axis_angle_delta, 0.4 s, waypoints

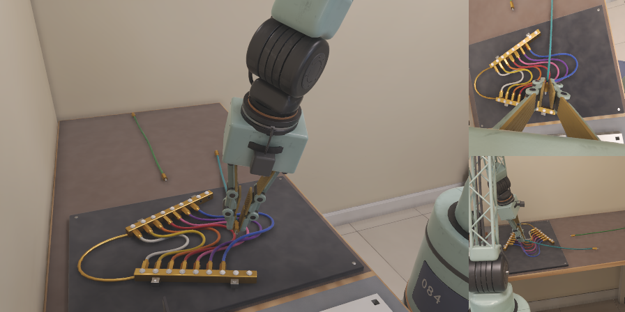R 536 -165 87, 10 -25 -96, -93 31 -17, 11. Base. Camera 751 384 547, -31 -82 -48, -94 34 2

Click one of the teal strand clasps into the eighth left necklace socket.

position: 1.1 4.3 -3.0; rotation: 0.54 -0.53 -0.65 2.5; gripper: 0.0
base: 0.0 0.0 0.0
